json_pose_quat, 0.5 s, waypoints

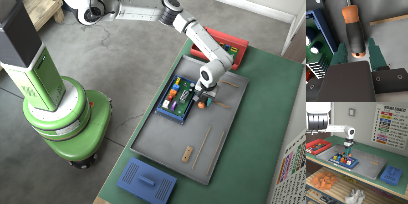R 829 -31 39, 0 0 -100, 97 -24 0, 44. Base. Camera 770 -750 1187, -13 49 -86, 97 24 -1
{"arm": {"position": [0.829, -0.031, 0.039], "rotation": [0.001, -0.786, -0.618, -0.001], "gripper": 0.044}, "base": [0.000, 0.000, 0.000]}

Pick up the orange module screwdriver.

{"arm": {"position": [0.829, -0.031, 0.019], "gripper": 0.004}}
